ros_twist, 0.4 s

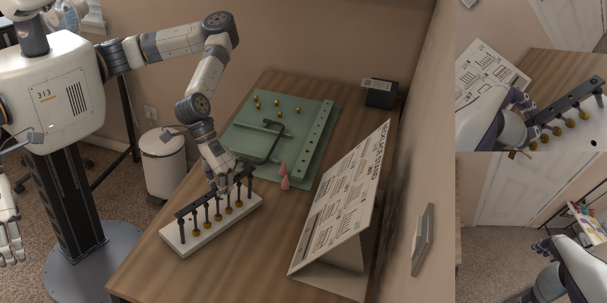R 443 -299 241, 0 0 -100, 91 -41 0, 96, tips 15 -12 123, 21 106 124, 4 106 125, -13 107 122, -28 104 102. L 579 152 145, 2 0 -100, -100 8 -2, 13, tips 16 -32 124, 24 -60 126, 7 -60 125, -10 -43 56, -22 -41 51. Base. Camera 1135 -402 897, -54 57 -62, 73 68 -1

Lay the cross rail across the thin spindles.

right_twist: {linear: {x: 0.000, y: 0.000, z: 0.000}, angular: {x: 0.00, y: 0.00, z: 0.00}}
right_gripper: {position: 0.096}
right_thumb: {thumb_x: 0.000, thumb_y: 0.000, thumb_z: 0.000}
right_index: {index_x: 0.000, index_y: 0.000, index_z: 0.000}
right_middle: {middle_x: 0.000, middle_y: 0.000, middle_z: 0.000}
right_ring: {ring_x: 0.000, ring_y: 0.000, ring_z: 0.000}
right_little: {little_x: 0.000, little_y: 0.000, little_z: 0.000}
left_twist: {linear: {x: -0.002, y: -0.002, z: -0.023}, angular: {x: 0.00, y: 0.00, z: 0.00}}
left_gripper: {position: 0.000}
left_thumb: {thumb_x: 0.000, thumb_y: 0.000, thumb_z: 0.000}
left_index: {index_x: 0.000, index_y: 0.000, index_z: 0.000}
left_middle: {middle_x: 0.000, middle_y: 0.000, middle_z: 0.000}
left_ring: {ring_x: 0.000, ring_y: 0.000, ring_z: 0.000}
left_little: {little_x: 0.000, little_y: 0.000, little_z: 0.000}
cmd_vel: {linear: {x: 0.000, y: 0.000}, angular: {z: 0.000}}
